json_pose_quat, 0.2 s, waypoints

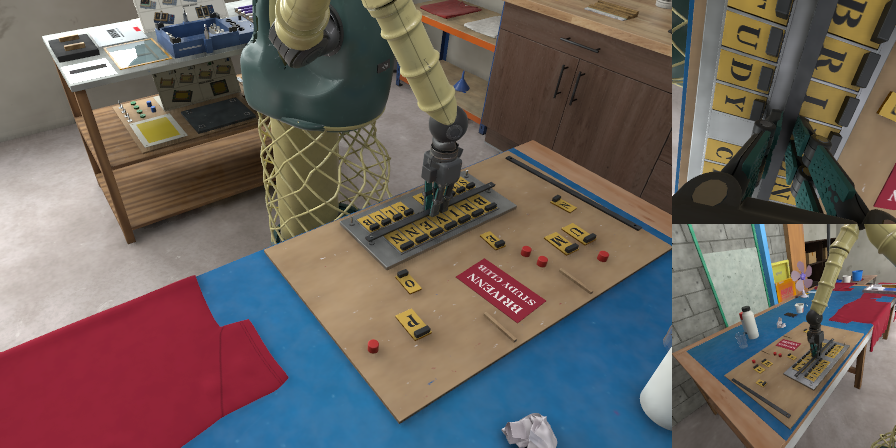R 574 -266 55, 0 1 -100, 96 -29 0, 16. Base. Camera 1056 -1213 845, -50 58 -64, 76 65 0
{"arm": {"position": [0.574, -0.266, 0.055], "rotation": [0.003, -0.803, -0.596, -0.001], "gripper": 0.016}, "base": [0.000, 0.000, 0.000]}

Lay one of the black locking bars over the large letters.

{"arm": {"position": [0.574, -0.266, 0.050], "rotation": [0.003, -0.804, -0.595, -0.002], "gripper": 0.000}}
